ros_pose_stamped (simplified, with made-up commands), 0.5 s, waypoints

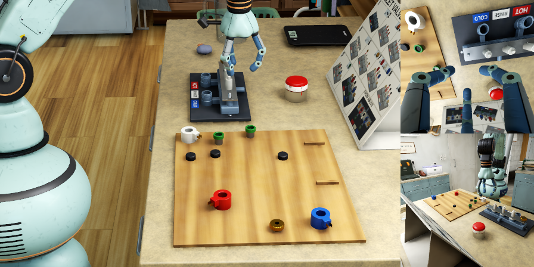R 246 -520 1011, 1 -1 -100, 79 -62 2, 54, tips 0 -35 147, 30 17 147, -30 17 146. Base. Camera -1285 -414 1697, 87 0 -50, -1 -100 -2
pose: {position: {x: 0.2456, y: -0.5204, z: 1.0111}, orientation: {x: 0.899, y: 0.437, z: 0.004, w: 0.008}}
gripper: {position: 0.0535}
thumb: {thumb_x: 0.0000, thumb_y: -0.0349, thumb_z: 0.1469}
index: {index_x: 0.0301, index_y: 0.0170, index_z: 0.1468}
middle: {middle_x: -0.0301, middle_y: 0.0173, middle_z: 0.1465}
base: {forward: 0.0000, left: 0.0000, turn_left: 0.000}

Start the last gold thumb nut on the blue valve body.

pose: {position: {x: 0.0548, y: -0.5386, z: 0.9970}, orientation: {x: 0.955, y: 0.295, z: 0.001, w: 0.004}}
gripper: {position: 0.0536}
thumb: {thumb_x: 0.0000, thumb_y: -0.0346, thumb_z: 0.1469}
index: {index_x: 0.0303, index_y: 0.0170, index_z: 0.1468}
middle: {middle_x: -0.0302, middle_y: 0.0173, middle_z: 0.1464}
